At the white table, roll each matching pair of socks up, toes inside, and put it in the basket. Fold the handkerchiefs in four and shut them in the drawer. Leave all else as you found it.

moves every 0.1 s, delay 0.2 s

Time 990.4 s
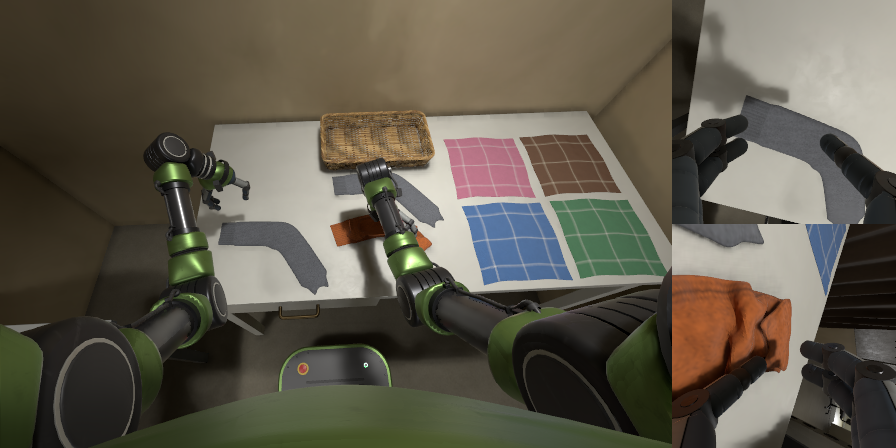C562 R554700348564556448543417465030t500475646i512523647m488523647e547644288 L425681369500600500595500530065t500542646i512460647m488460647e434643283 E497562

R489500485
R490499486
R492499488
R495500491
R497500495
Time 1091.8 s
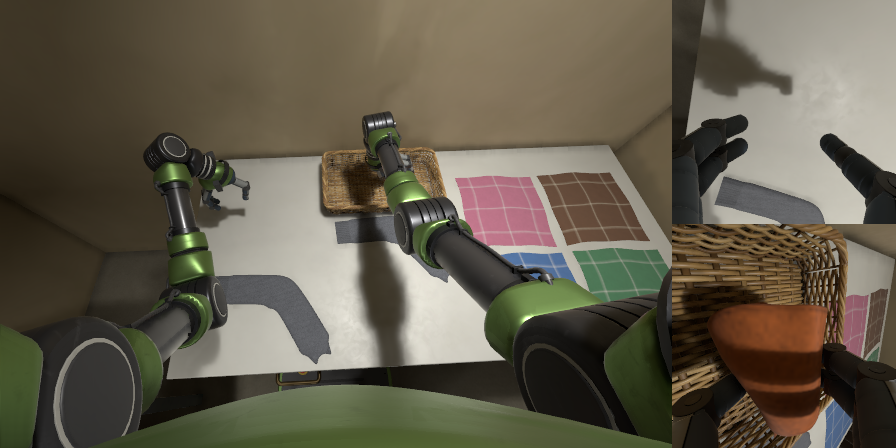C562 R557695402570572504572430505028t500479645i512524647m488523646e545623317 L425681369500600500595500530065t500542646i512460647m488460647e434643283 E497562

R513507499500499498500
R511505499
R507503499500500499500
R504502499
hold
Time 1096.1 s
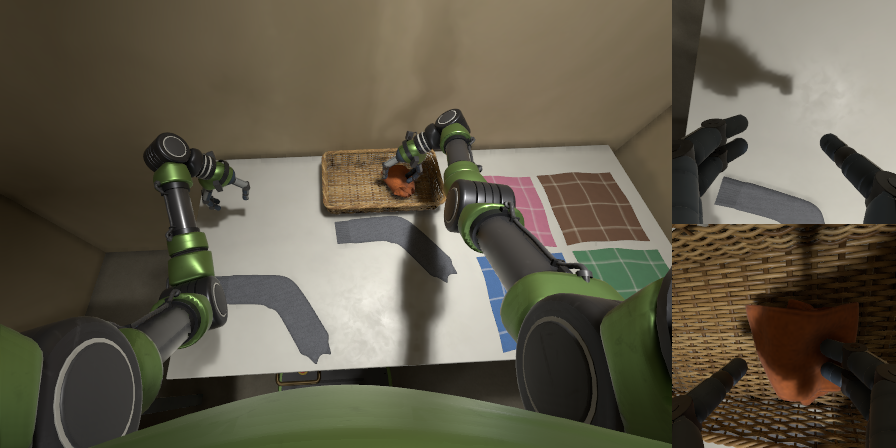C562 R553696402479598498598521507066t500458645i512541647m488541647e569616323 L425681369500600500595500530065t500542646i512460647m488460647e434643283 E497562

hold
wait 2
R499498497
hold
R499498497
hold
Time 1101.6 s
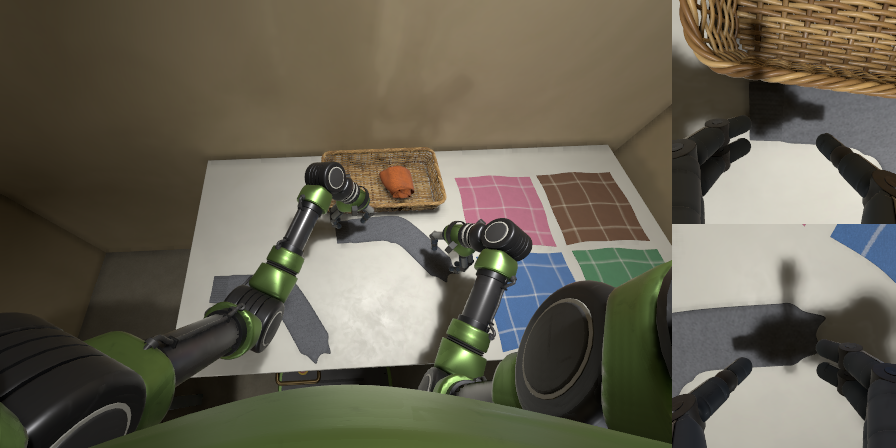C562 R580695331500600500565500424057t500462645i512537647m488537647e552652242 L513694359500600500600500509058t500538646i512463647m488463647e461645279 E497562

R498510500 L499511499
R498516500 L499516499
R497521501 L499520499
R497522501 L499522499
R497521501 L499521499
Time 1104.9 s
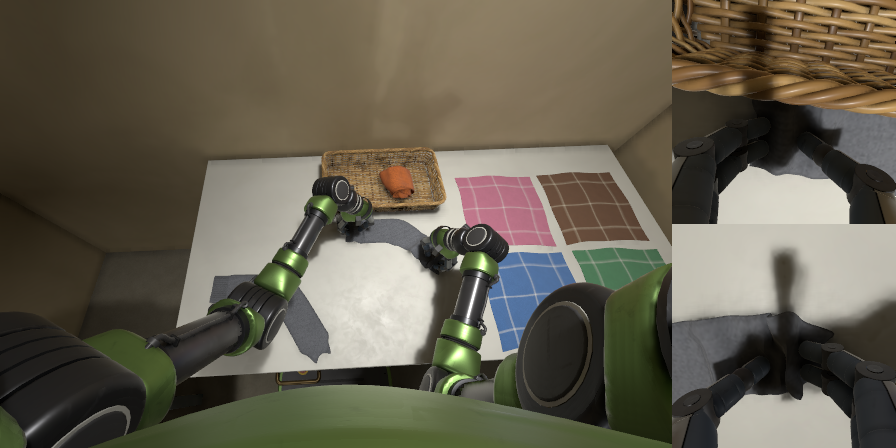C562 R576709335500600500565500424024t500480645i512521646m488521646e553652243 L517708360500600500600500509023t500520645i512479646m488480647e463644280 E497562

Rt500509497i500492498m500492498 L502501499
R498499501t500506499i500494499m500494499 L502500499t500491497i500508498m500508498
R498499501t500505499i500495499m500495499 L502499499i500506499m500506499
R497499502t500505499i500495499m500495499 L503499499t500495499
Rt500506499i500494499m500494499 L503500499t500494498i500506498m500506498
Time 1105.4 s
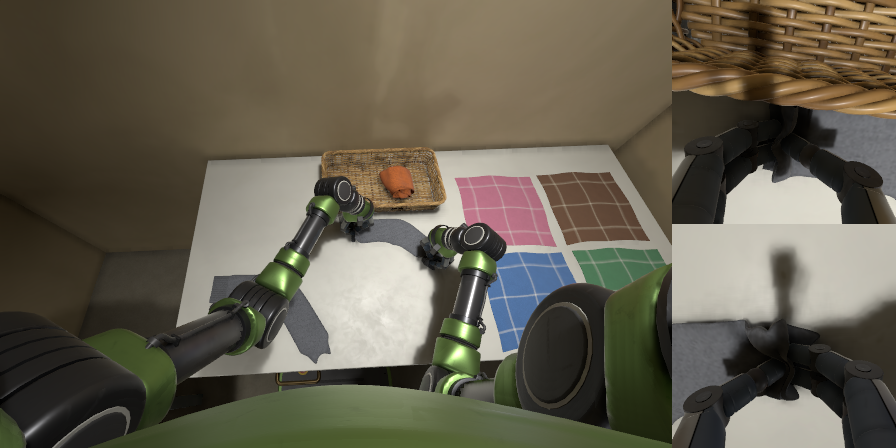C562 R575709336500600500565500424000t500493641i512510643m488510643e553652243 L518709360500600500600500509000t500506641i512490643m488490643e463644280 E497562

R497499502t500506498 L503500500i500506498m500506498
Rt500507498i500494498m500493498 L502500500i500507498
R498500501i500493497m500492497
Rt500508497 Lt500493497m500507498
Ri500492497
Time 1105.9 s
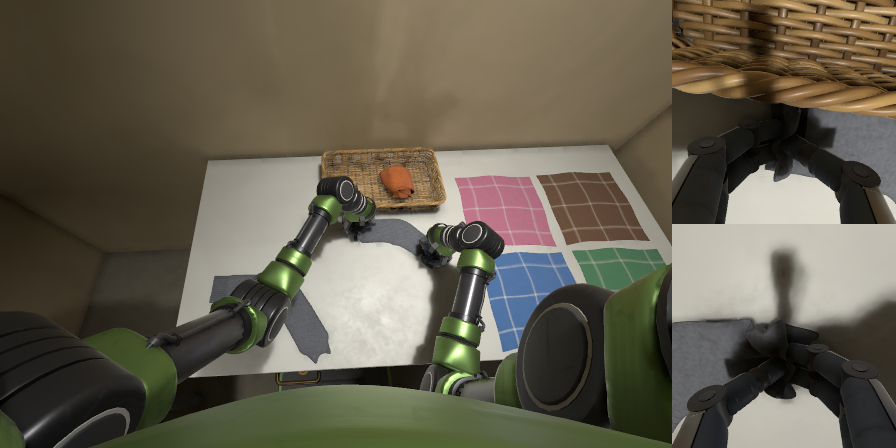C562 R574709337500600500565500424000t500494642i512509644m488509645e553652243 L519709360500600500600500509000t500506641i512491644m488491644e464643281 E497562

Rm500492497
hold
hold
Li500507497
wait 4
R499499499 L500499499
R499498499 L500498499
R499495499 L501495499
R498491500 L501491499
R497486500m500491497 L502486498
R497481500 L502481497
R497476499t500508496 L502476497
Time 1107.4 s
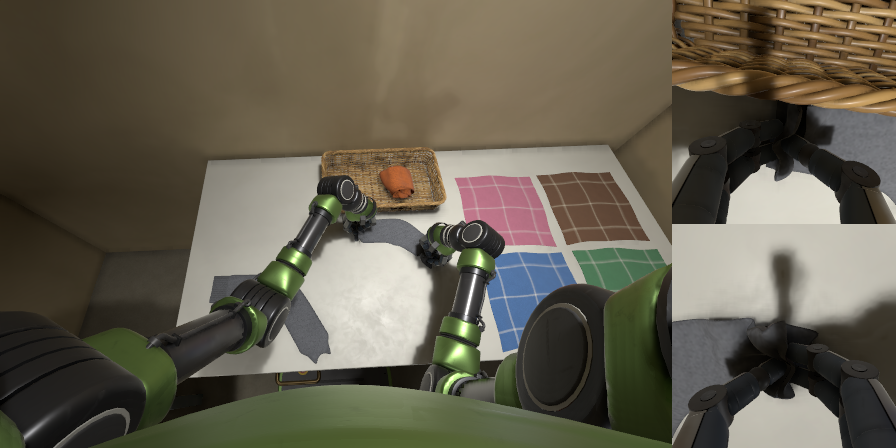C562 R574708337500600500565500424000t500494642i512509645m488509645e553652243 L520707360500600500600500509000t500506642i512491644m488492644e464643281 E497562

R497471499t500509496i500492497 L502471497
R497467498 L502467496
R498464498 L501464496
R498463498 L501463496
R498464498 L501464496
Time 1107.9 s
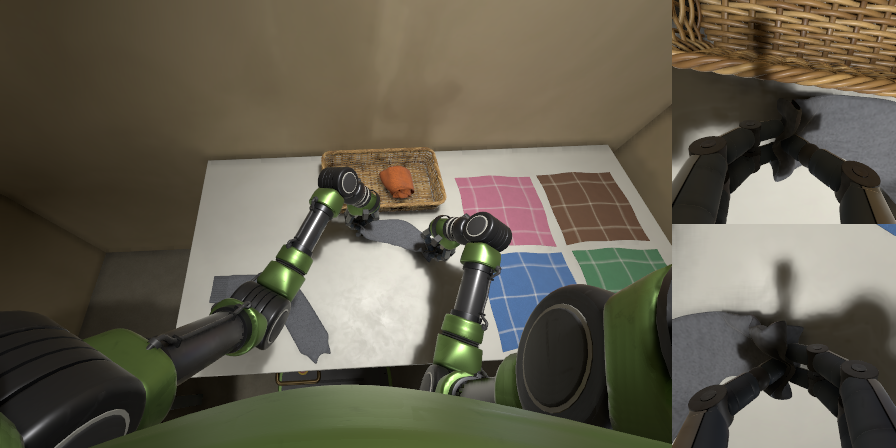C562 R573697337500600500565500424000t500494642i512509645m488509645e554652243 L521697359500600500600500509000t500506642i512491644m488492644e464644280 E497562

R498468498i500491497 L501468497
R499474498 L500474497
R499483498 L500483498
R499490499 L500490498
hold
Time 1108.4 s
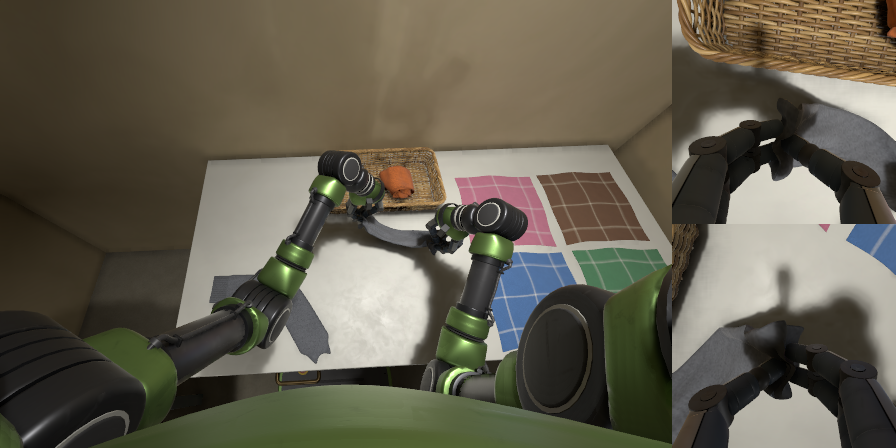C562 R572682337500600500565500424000t500494642i512509645m488509645e555652246 L522682358500600500600500509000t500506642i512491644m488492644e465643281 E497562

R499498499
hold
hold
B499501500
B492506500
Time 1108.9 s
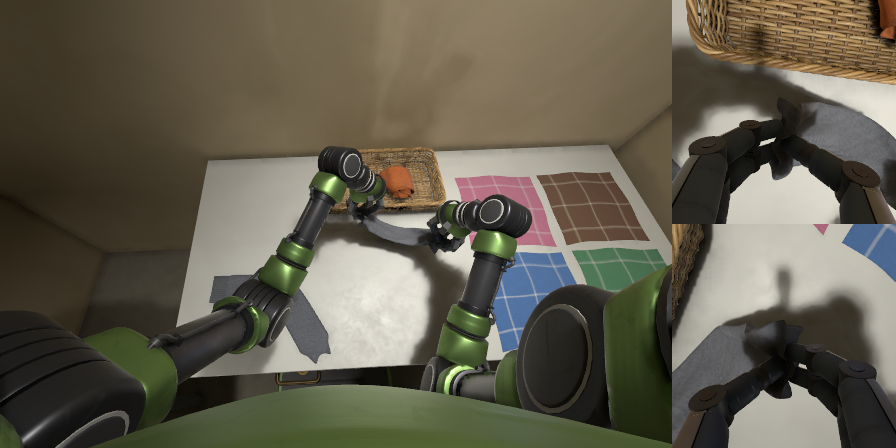C562 R572680336500600500565500424000t500494642i512509645m488509645e555652247 L522679357500600500600500509000t500506642i512491644m488492644e465643281 E497562

B481515500
B470525500
B462532500
B456536500
B454537500
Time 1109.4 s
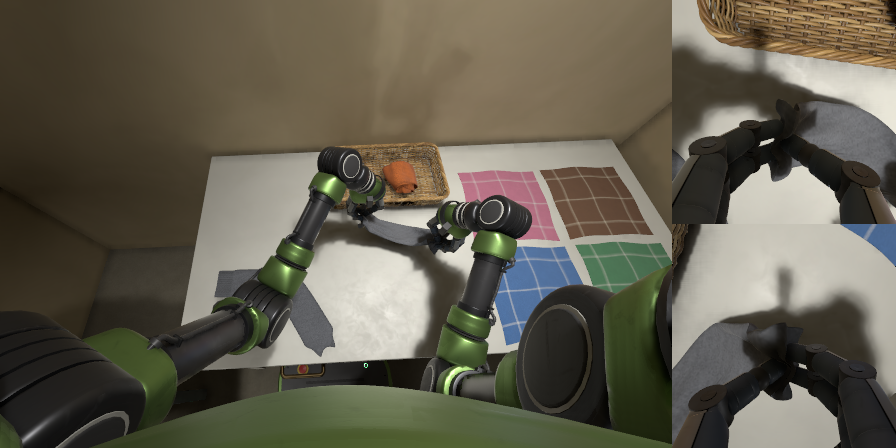C562 R571680335499600500565500424000t500494642i512509645m488509645e553652243 L520680356499600500600501509000t500506642i512491644m488492644e463643278 E497562

B456536500
B461532499
B469526499
B479518500
B489509501
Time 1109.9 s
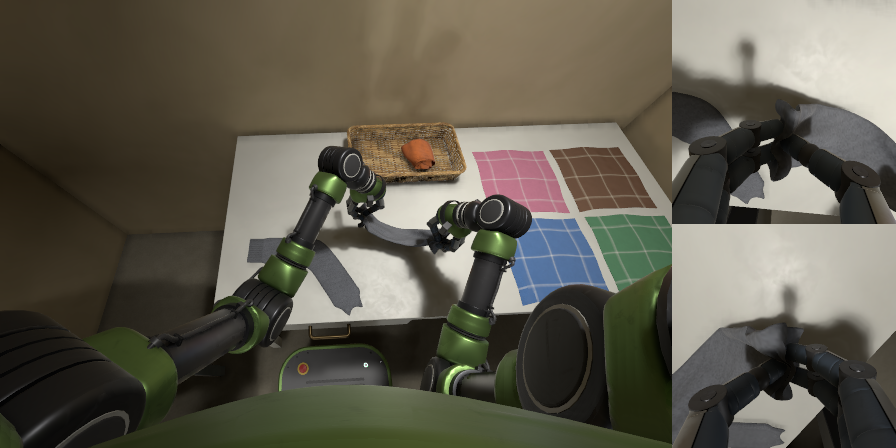C562 R573679337500600500565500424000t500494642i512509645m488509645e556652248 L522679358500600500600500509000t500506642i512491644m488492644e466643282 E497562

B497506500
B499513500
B497527500
B494540500
B492551500
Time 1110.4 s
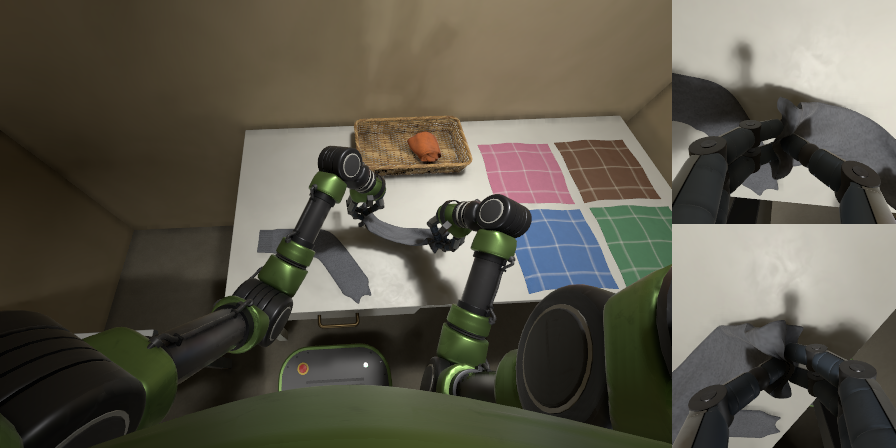C562 R571680337500600500565500424000t500494642i512509645m488509645e553652247 L521680358499600500600501509000t500506642i512491644m488492644e463643281 E497562

B490558500
B490561500
B490561499
B491559499
B492554500
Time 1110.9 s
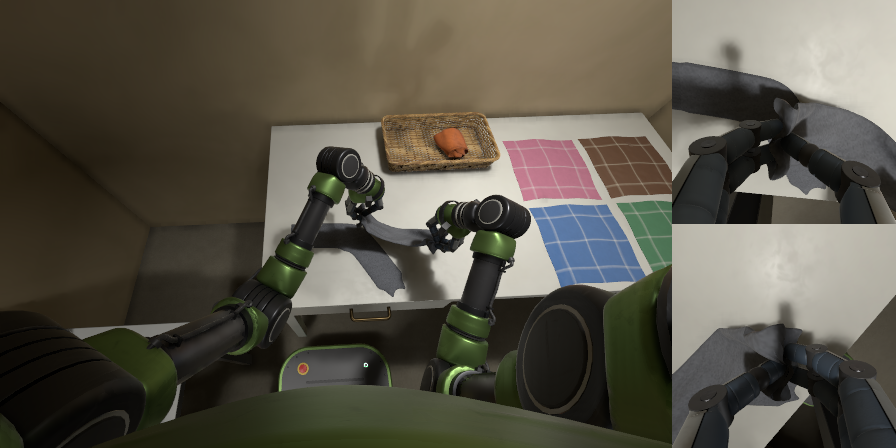C562 R572679337500600500565500424000t500494642i512509645m488509645e556652247 L522679358500600500600500509000t500506642i512491644m488492644e466643281 E497562

B493547500
B495537500
B496525500
B498512500
hold
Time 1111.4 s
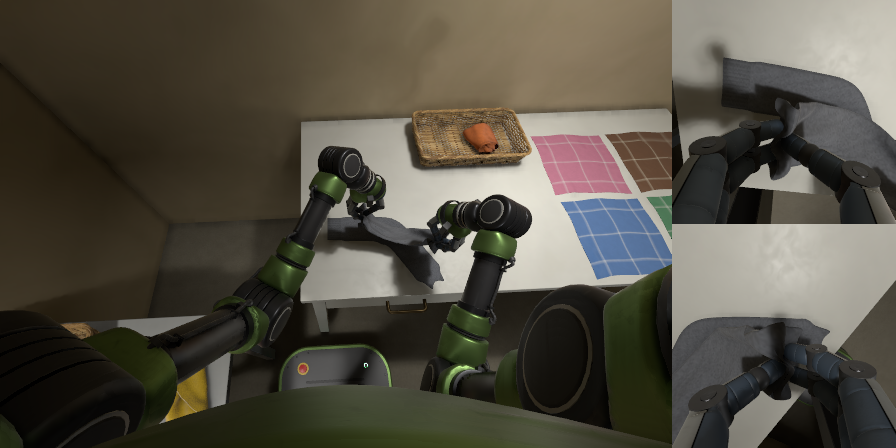C562 R573679337500600500565500424000t500494642i512509645m488509645e557652247 L523679358500600500600500509000t500506642i512491644m488492644e467643281 E497562

L504500500
hold
hold
hold
hold
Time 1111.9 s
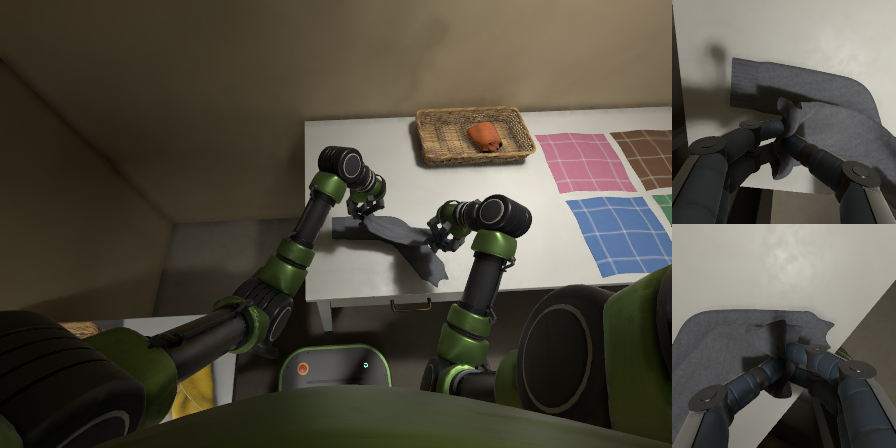C562 R572680336500600500565500424000t500494642i512509645m488509645e554652246 L521680357500600500600500509000t500506642i512491644m488492644e464643281 E497562

hold
hold
hold
hold
hold
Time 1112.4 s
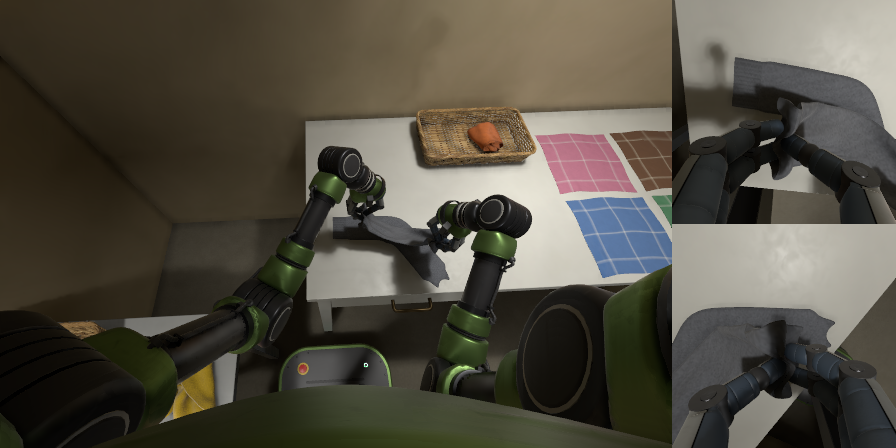C562 R572680336500600500565500424000t500494642i512509645m488509645e555652247 L522680358500600500600500509000t500506642i512491644m488492644e465643281 E497562

R499499500 L499499500
R498500501 L499500502
R498502506 L499502507
R497504511500501500500 L498504513500501500500
R496506518 L498506520500502500500
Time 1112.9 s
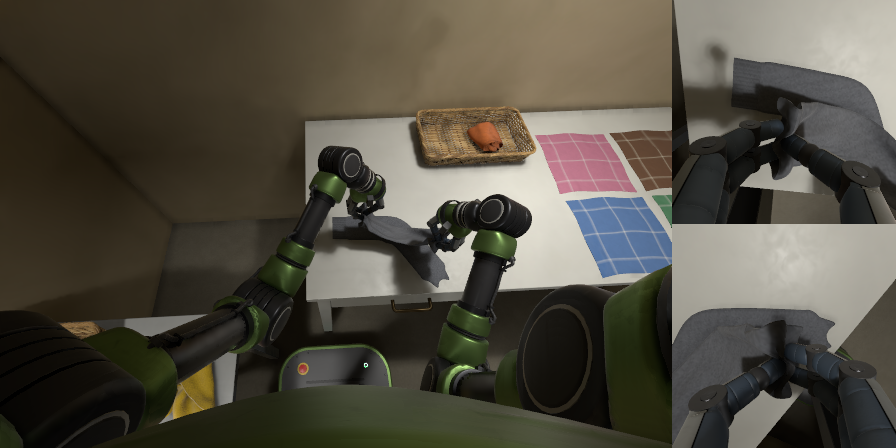C562 R572680337500600500565500424000t500494642i512509645m488509645e555652247 L522680358500600500600500509000t500506642i512491644m488492644e465643281 E497562

R495508523500502500500 L498508525
R494510525500502500500 L497510527500502500500
R494510525501502500500 L497510527
R494511520501502500500 L497511523501502499500
R494512515 L496512518
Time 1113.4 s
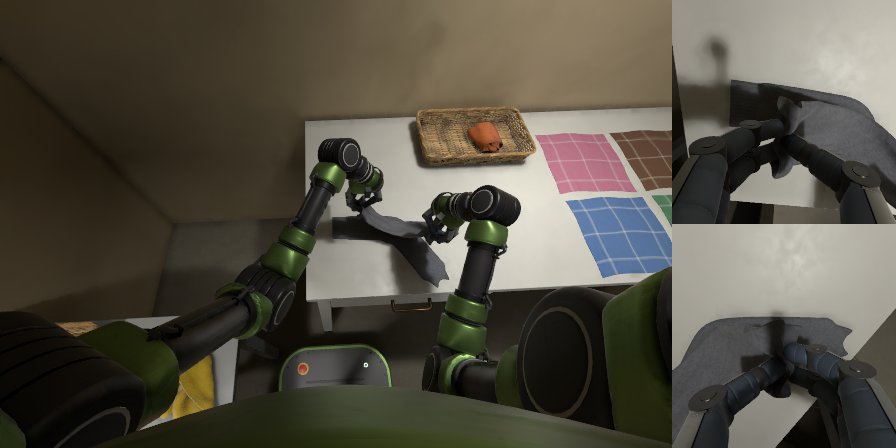C562 R570683345500600499564500423000t500494642i512509645m488509645e557652253 L521683367500600500600501507000t500506642i512491644m488492644e467639288 E497562

R495514507 L495514508
R495515500 L495515501
R495517493 L495517494500501500500
R495517490 L494518491
R495518490 L494518490
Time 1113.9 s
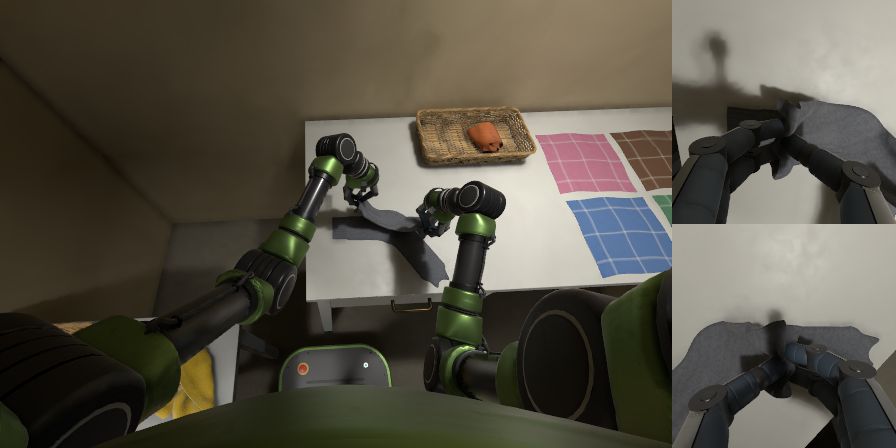C562 R568689351500600500562500422000t500494642i512509645m488509645e558652255 L520689374500600500600500505000t500506642i512491644m488492644e467636293 E497562

R496518489 L494518490
R496517489 L494517490
R496515489 L494515490
R496513488 L493513490
R496511488 L493511489
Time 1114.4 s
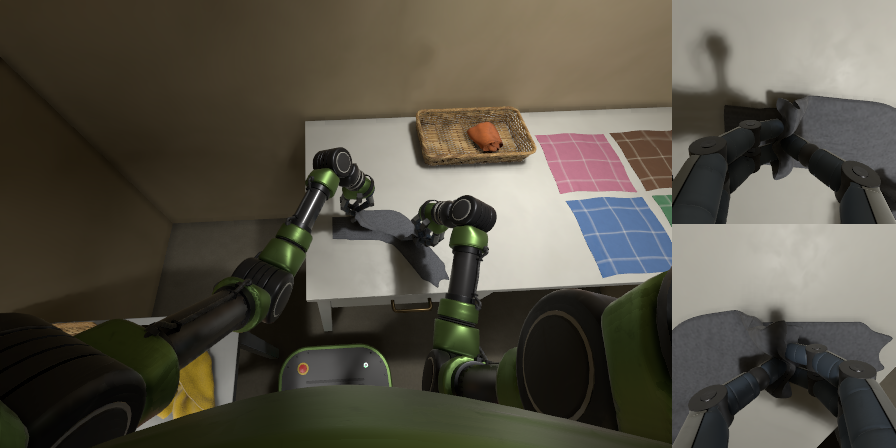C562 R567698347500600500562500422000t500494642i512509645m488509645e556652250 L517698370500600500600500504000t500506642i512491644m488492644e466638290 E497562

R496510487 L493510489
R496509488 L493509489
R496509489 L493510490
R497509490 L494509492
R497508493 L495508494
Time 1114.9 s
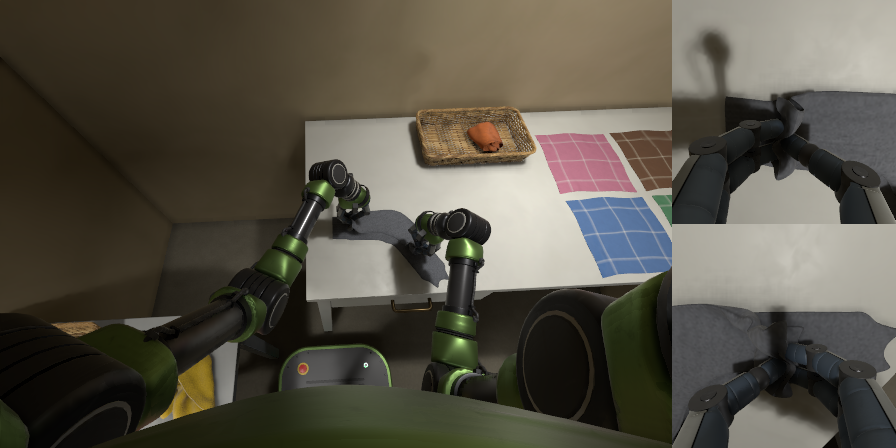C562 R565703342500600500562500422000t500494642i512509645m488509645e555652244 L515703366500600500600500504000t500506642i512491644m488492644e463641286 E497562

R498506495 L496505496
R499504497 L497503497
hold
hold
L500500499
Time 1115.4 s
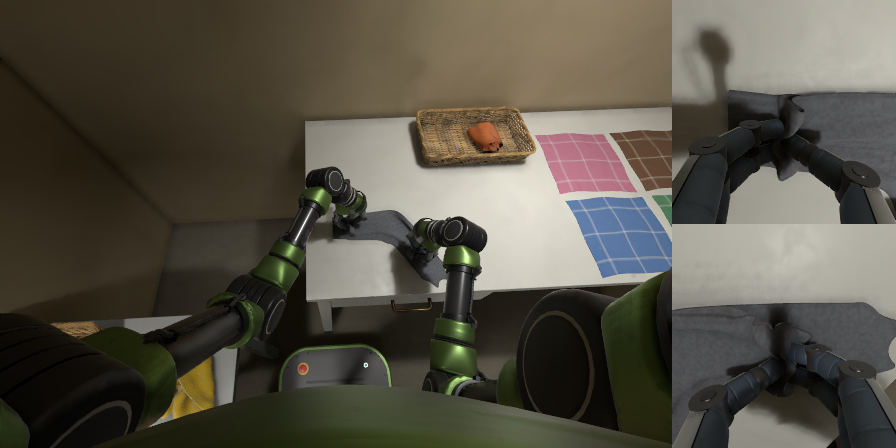C562 R564706340500600500562500422000t500494642i512508645m488509645e554652242 L513707364500600500600500504000t500506642i512491644m488492644e462643283 E497562

Lt500492497
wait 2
R499500498 L500496499i500508497m500507497
R500501498t500507497i500494497m500493497 L500493499
Rt500499500i500500499m500499499 L501489499
R501500498t500491502i500506501m500506501 L502486499i500508497
R501500497t500488503i500508502m500508502 L502483499
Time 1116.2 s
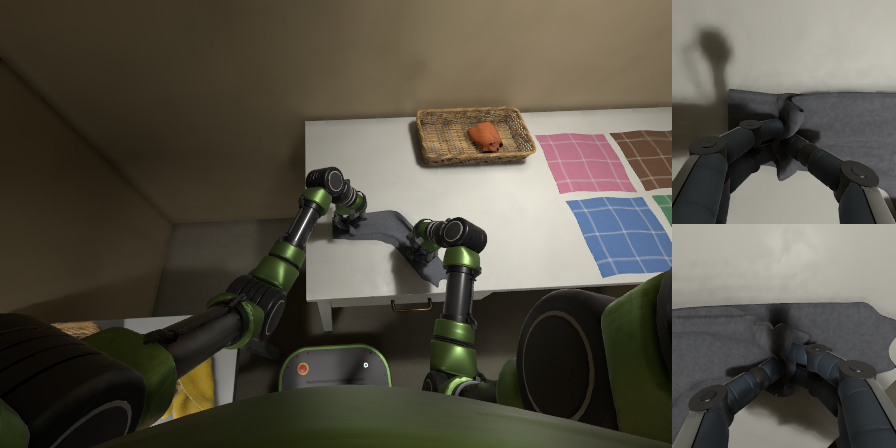C562 R564707339500600500562500422000t500494642i512509645m488509645e554652241 L513706364500600500600500504000t500506642i512491645m488492645e462643283 E497562

R501499497t500488503i500508502m500508502 L502482499
R501499497i500507501m500507501 L501485499t500496499i500505499m500504499
R501499497 L499489499t500505502i500498501m500497501
R501500497t500497500i500504500m500504500 L498494499t500511503i500493502m500492502
R501500497t500497500i500504500m500503500 L497497499t500512503
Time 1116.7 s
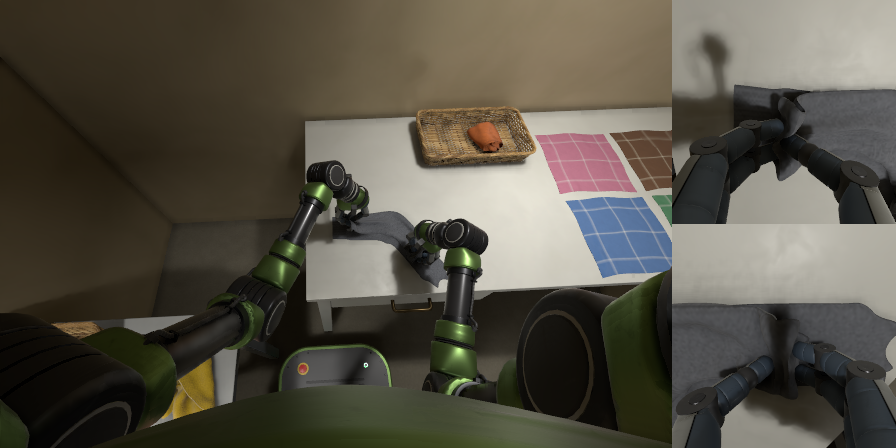C562 R565707339500600500562500422019t500481646i512517647m488517647e554652241 L514699364500600500600500504000t500506642i512491645m488491645e462643283 E497562

R501499497t500497500m500503500 L496499499t500511502i500492501m500492501
R501499497t500497500i500503500m500503500 L496499499t500506501
R501499497t500497500i500503500m500503500 L496499499t500505500i500495500m500495500
R501500497t500497500i500503500m500503500 L497499499i500496500m500496500
R501500497t500497500i500503500m500503500 L496500499t500503500i500496500m500496500
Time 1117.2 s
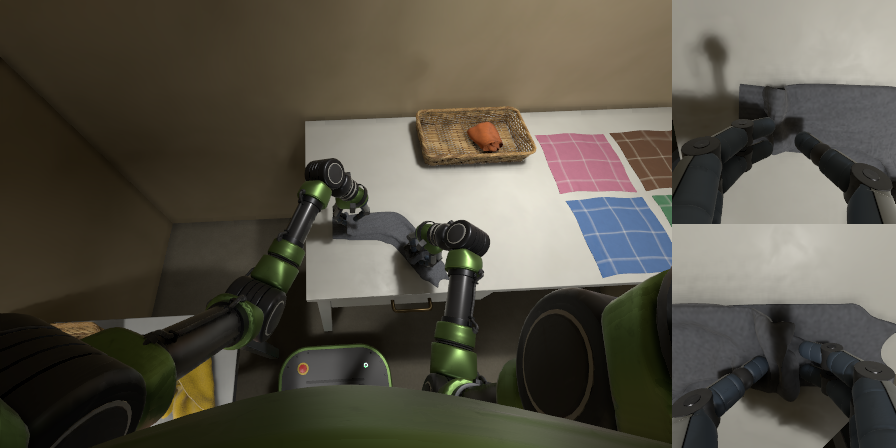C562 R566707338500600500562500422028t500477646i512522647m488522647e554652240 L513698364500600500600500504019t500519646i512483647m488482646e462643283 E497562

R501499497t500497500i500503500m500503500 L496500499t500504500i500496500m500496500
R501499497t500497500i500503500m500503500 L496500499i500496500
R501499497t500497500i500503500m500503500 L497499499t500504500i500496500m500496500
R501499497t500497500i500503500m500503500 L497499499t500503500i500497500
R501499497t500497500i500503500m500503500 L497499499t500504500i500496500m500496500
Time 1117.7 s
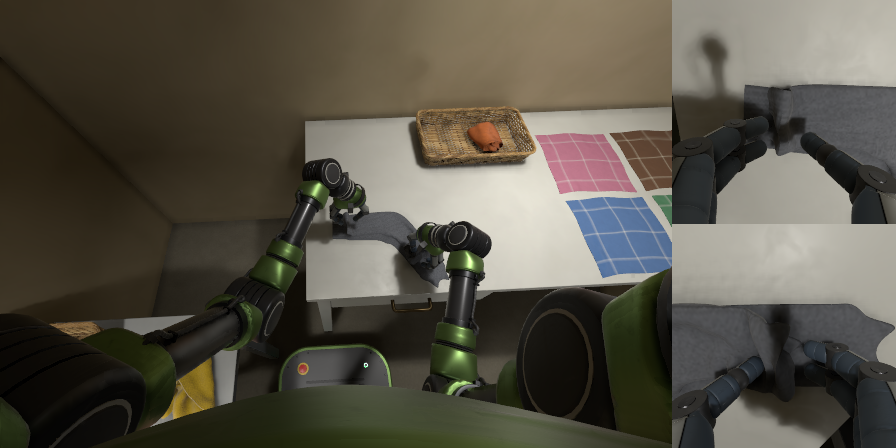C562 R566707337500600500562500422036t500473646i512526647m488526647e553652240 L511698364500600500600500504030t500524646i512477647m488477647e461643282 E497562

R501499497t500497500i500503500m500503500 L496499499m500497500
R501500497t500497500i500503500m500503500 L496499499t500504500i500496500m500496500
R501499497t500497500i500503500m500504500 L496499499
R501499497t500497500i500503500 L497499499t500504500i500496500m500496500
R502499497t500497500i500503500m500504500 L497499499
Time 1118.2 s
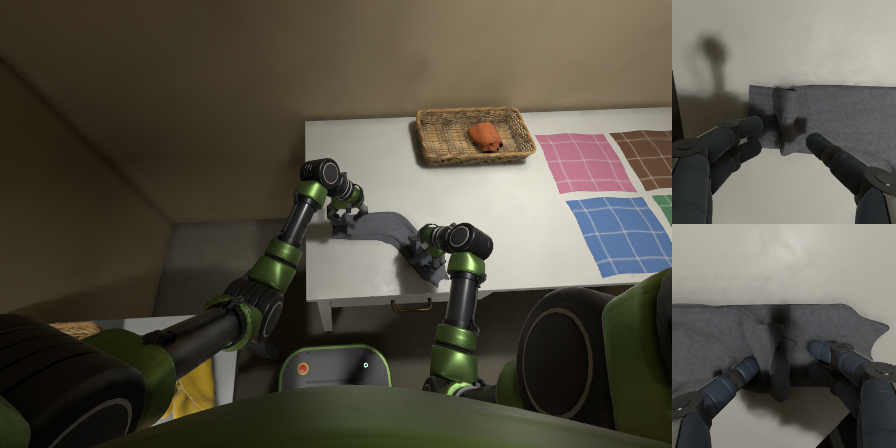C562 R567707336500600500562500422045t500468646i512530647m488530647e553652239 L510698364500600500600500504040t500529646i512472647m488472647e461643282 E497562

Rt500497500i500503500 L497499499t500503500i500496500m500496500
R501499497t500496500i500504500m500503500 L496500499t500503500
R501499497t500497500 L496500499
hold
hold
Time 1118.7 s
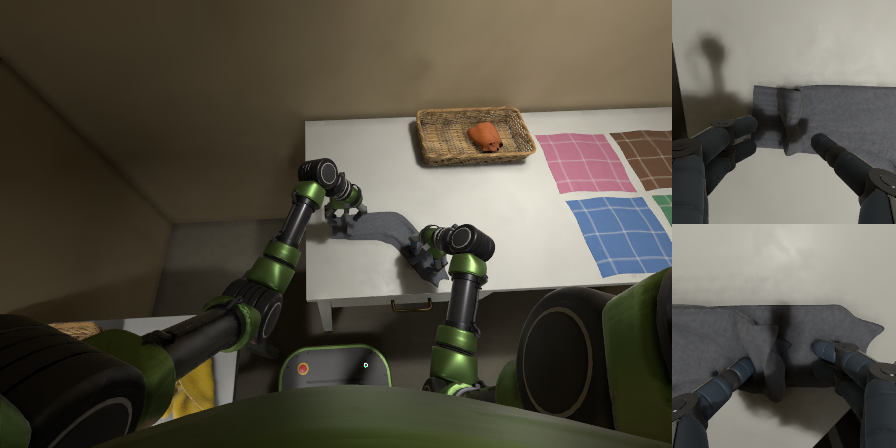C562 R568707335500600500562500422053t500464646i512534647m488535647e552651238 L509698363500600500600500504049t500534646i512467647m488467647e460644282 E497562

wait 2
R499499500501501501500 L500500499500500499500
R498497501503501503500 L500501499500500496500
R497495502506501505500 L500503499501500492500
R496492503509502506500 L500505499501499488500
R495490504511502508500 L500507498501499486500
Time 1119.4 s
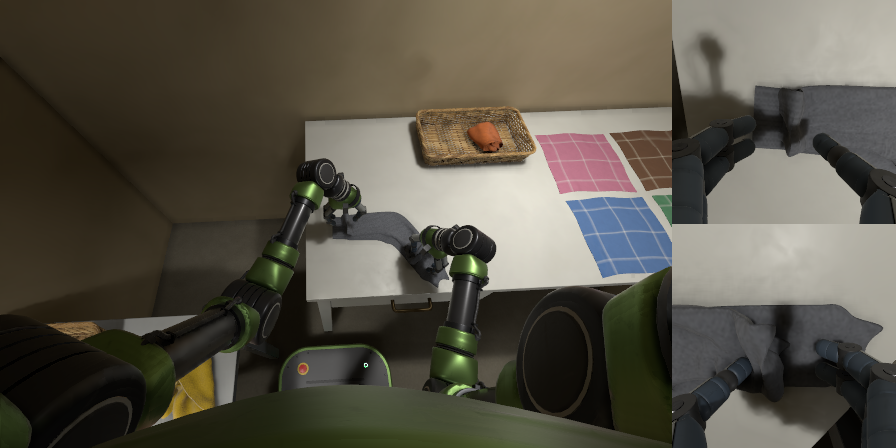C562 R568707335498600502562502421056t500462646i512536647m488536647e552651238 L508698363502600500600498504051t500535646i512467647m488467647e460644281 E497562

R494490505512503508500 L501507498501500486500
R494491507511502508500 L504506499501500487500
R493493508508502506500 L507504500500500490500
R492495509506501504500 L509502499500500493500
R492496510504500503500 L511499500500500495500
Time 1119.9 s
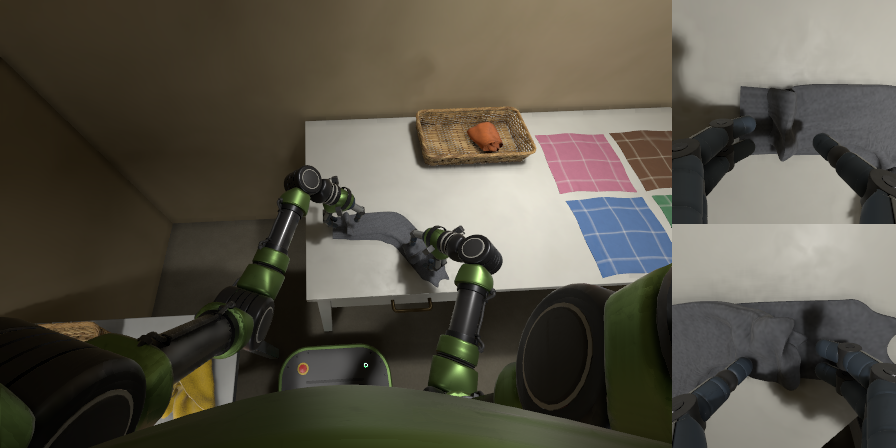C562 R566703338487598517558521421056t500462646i512536647m488536647e550651234 L510701363521598501598479505051t500535646i512466647m488467647e456645279 E497562

R491497510503500502500 L513498499501500496500
R491496511502500501500 L513498499
R491497511502500501500 L513498499500500498500
R491498511 L513499500500500498500
R491498511501500501500 L514499500
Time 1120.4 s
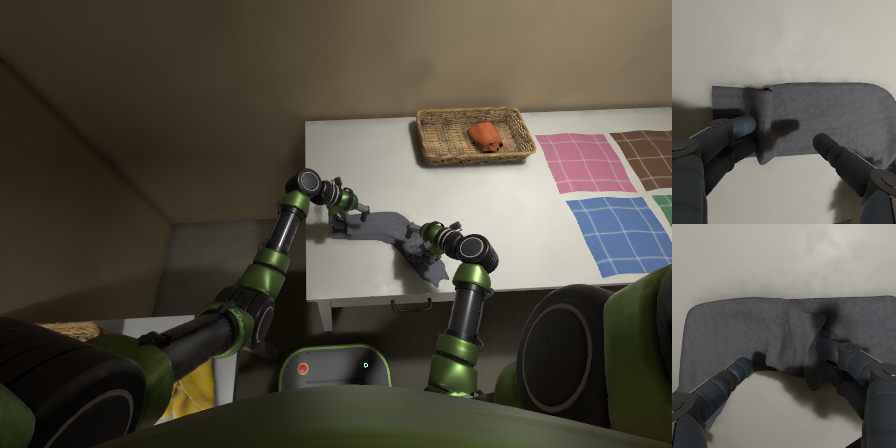C562 R562701342483596524556529422056t500462646i512536647m488536647e550651235 L515701363529596502596471505051t500535646i512466647m488467647e457645279 E497562

R491499511 L514499500
R492499511 L514499500
R493499509 L511499500
R494499507 L509499499
R496499504 L506499499
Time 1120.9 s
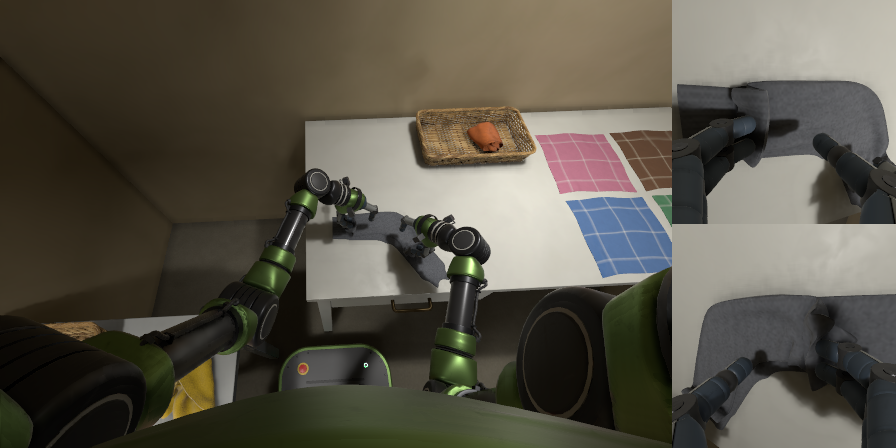C562 R558701348482595525556531423056t500462646i512536647m488536647e552651238 L521701364531595501595469505051t500535646i512466647m488467647e459644281 E497562

R498499502
hold
hold
hold
hold
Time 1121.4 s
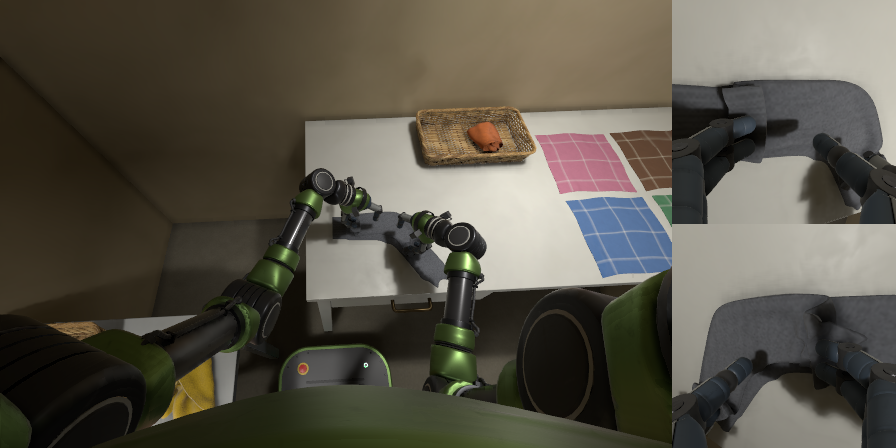C562 R556701350482595525556531423056t500462646i512536647m488536647e553652239 L524701364531595501595469505051t500535646i512466647m488467647e460644282 E497562

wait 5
R500500498 L499500499
R501501496 L497500499
R503501494 L494501499
R504501492 L491501498
R506501491 L489502498
R506502489 L488502498
R507502488 L488503498
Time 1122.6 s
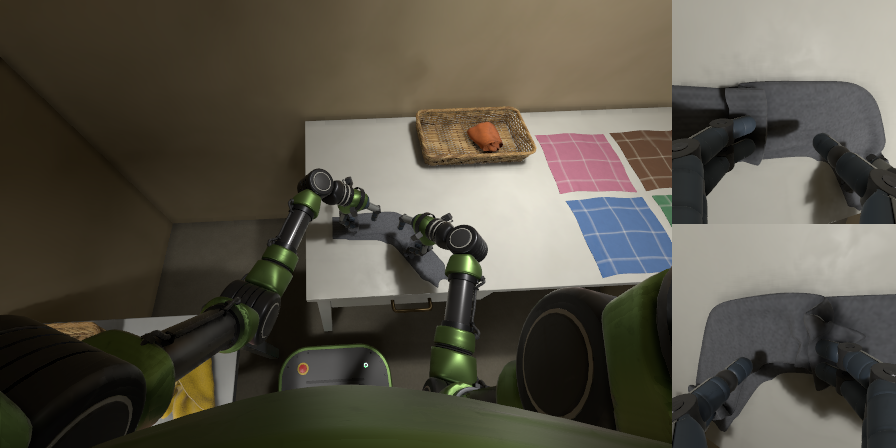C562 R557701349482595525556531423056t500462646i512536647m488536647e553651238 L522702364531595502595469505051t500535646i512466647m488467647e459644281 E497562

R507503488 L487503498
R507503489 L488503499
R507503489 L488502499
R508503489 L487502499
R508502489 L487502499
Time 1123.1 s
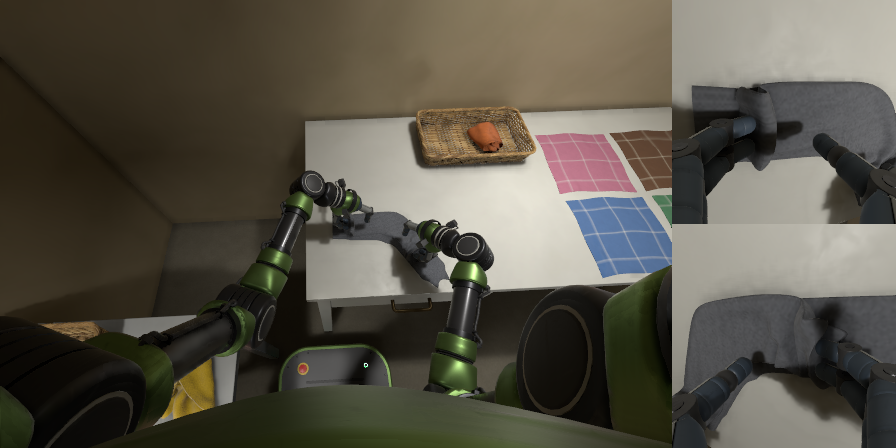C562 R561703344482595525556531423056t500462646i512536647m488536647e551651235 L517703364531595502595469505051t500535646i512466647m488467647e457645280 E497562

R508501489 L487502498
R507501488 L487501498
R507501488 L487500498
R507500488 L487500499
R507500489 L488500499
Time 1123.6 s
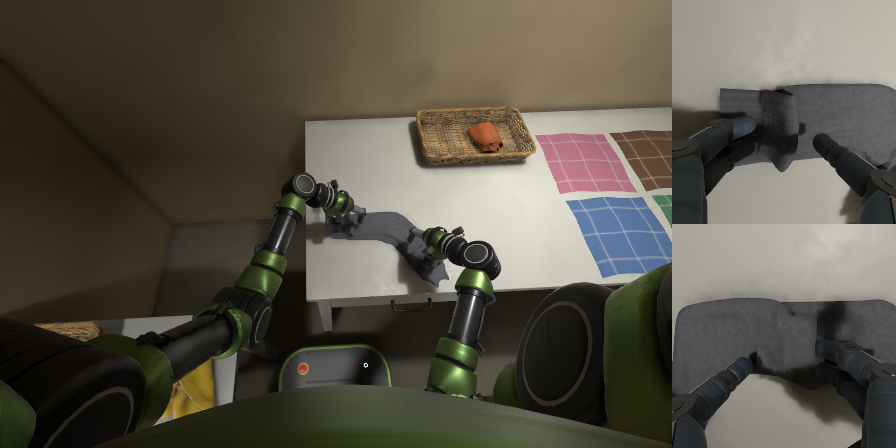C562 R564704339482595525556531423056t500462646i512536647m488536647e549650233 L511704363531595502595469505051t500535646i512466647m488467647e455646279 E497562

R506500490 L489500499
R505500492 L491499499
R503499495 L494499499
R502499497
hold
